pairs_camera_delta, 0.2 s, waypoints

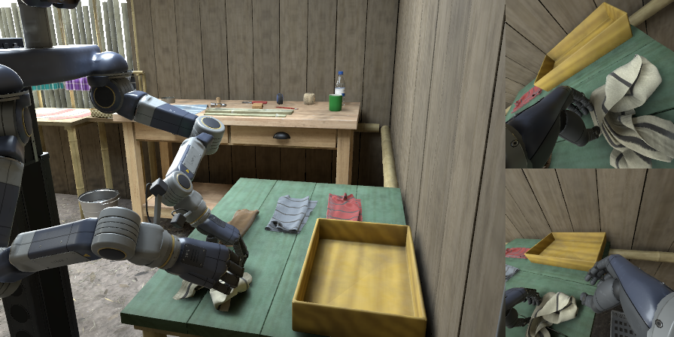R -61 192 840, 20 46 86, 96 6 -26, 24, tips 15 27 124, 21 66 125, 4 66 125, -13 67 122, -28 69 109. L -66 247 1078, 4 95 31, -100 2 6, 32, tips 15 -23 124, 21 -70 125, 4 -70 125, -12 -71 122, -28 -73 109. Base. Camera 580, -2 -95 -30

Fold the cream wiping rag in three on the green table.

R: position x=+0 y=+0 z=+0 rotation rx=-0.2 ry=+0.1 rz=+0.0 grip=-1 thumb thumb_x=+0 thumb_y=+1 thumb_z=+0 middle middle_x=+0 middle_y=+0 middle_z=+0 ring ring_x=+0 ring_y=-1 ring_z=+0 little little_x=+0 little_y=+0 little_z=+0 | L: position x=+0 y=+4 z=+3 rotation rx=+0.2 ry=+0.6 rz=+0.0 grip=+2 thumb thumb_x=-1 thumb_y=+1 thumb_z=+1 index index_x=+1 index_y=-1 index_z=+0 middle middle_x=+0 middle_y=+0 middle_z=+0 ring ring_x=+0 ring_y=+0 ring_z=+0 little little_x=+0 little_y=+0 little_z=+0 | base forward=+0 left=-1 turn_left=+0.0
